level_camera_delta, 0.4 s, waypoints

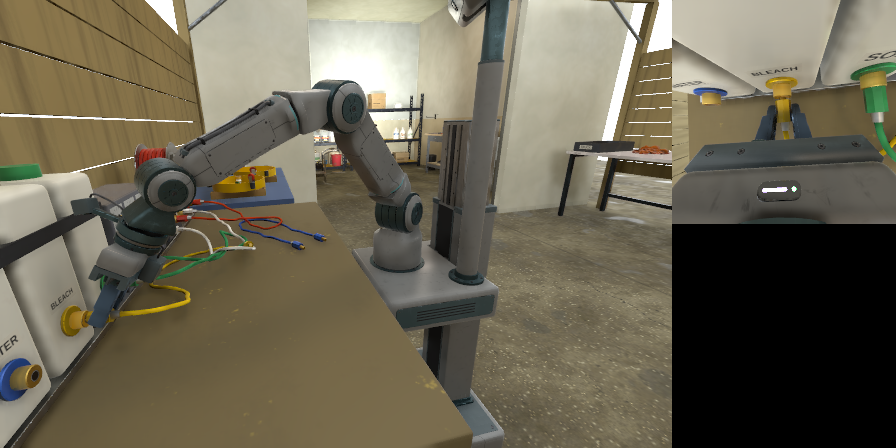R -369 271 406, -49 84 -23, -22 13 97, 21. Base. Camera 350, -1 32 95, 100 3 0

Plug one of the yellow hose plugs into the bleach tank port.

R485500502499501503481 B500500500
